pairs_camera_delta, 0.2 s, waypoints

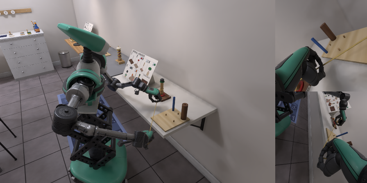R 55 305 1001, 33 76 56, 1 -60 80, 0, tips 18 40 107, 19 53 109, 7 45 63, -10 43 56, -22 42 51. L 151 82 1347, 35 81 47, -91 18 37, 0, tips 17 -38 107, 19 -52 109, 7 -44 68, -10 -40 60, -20 -39 55. Base. Camera 840, -4 -85 -52

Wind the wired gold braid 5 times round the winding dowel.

R: position x=+0 y=+1 z=-1 rotation rx=+0.0 ry=+0.0 rz=-0.1 thumb thumb_x=+1 thumb_y=+11 thumb_z=-8 index index_x=+3 index_y=-12 index_z=-8 ring ring_x=+0 ring_y=+0 ring_z=+0 little little_x=+1 little_y=-1 little_z=+1 | L: position x=-1 y=+1 z=-3 rotation rx=+0.0 ry=+0.2 rz=+0.1 thumb thumb_x=+1 thumb_y=-9 thumb_z=-5 index index_x=+2 index_y=+8 index_z=-6 middle middle_x=+0 middle_y=+0 middle_z=-3 ring ring_x=+0 ring_y=-1 ring_z=-3 little little_x=+0 little_y=-1 little_z=-2 | base forward=+0 left=+0 turn_left=+0.0
